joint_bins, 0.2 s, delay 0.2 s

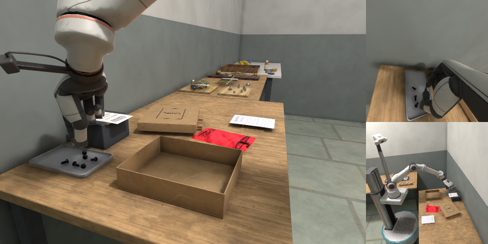R joints -27 54 70 -61 45 72, 798 278 53, 4 -2 -100, 93 -37 4, 3, tips 24 49 155, 25 85 157, 9 62 105, -14 57 94, -30 55 84. Torso joints 500. Base. Camera 303 551 283, 54 -78 -33, -82 -57 1

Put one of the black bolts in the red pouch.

128 129 125 129 129 125 5 128 128 128 128 128 128 128 128 128 128 128 128 128 128 128 128 128 128 128
